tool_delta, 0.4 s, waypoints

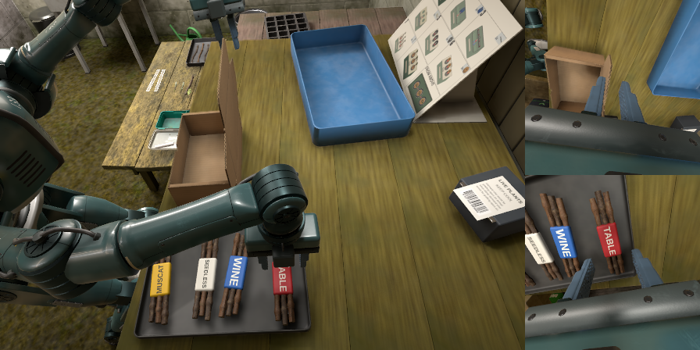R -8 553 240, 0 100 0, 100 0 3, 57. L -113 412 728, 11 99 -10, 99 -11 3, 22. Base. Camera 1515, -6 78 62, 100 8 0

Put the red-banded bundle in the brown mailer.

R502494584500501501490 L500500500500500500500 B500500500
